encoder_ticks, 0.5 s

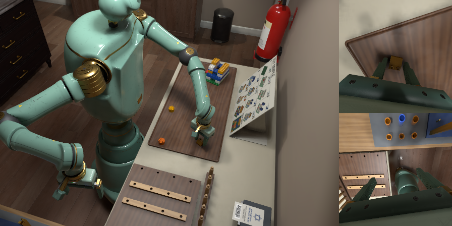R joints 106 131 -95 124 -134 118 -147, 158 -563 225, 0 0 -100, -99 -17 0, 110. L joints 80 -10 -109 52 109 -80 149, 486 -63 29, 1 2 -100, -87 49 0, 44. Torso joints 362. Base. Camera 546 -927 1091, -18 68 -72, 96 28 2
3257,3541,964,3454,524,3389,374,110,2957,1939,804,2642,3291,1132,3739,44,362,0,0,2048

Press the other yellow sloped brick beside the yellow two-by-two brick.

3257,3541,964,3454,524,3389,374,110,2956,1940,804,2642,3288,1134,3739,6,362,0,0,2048
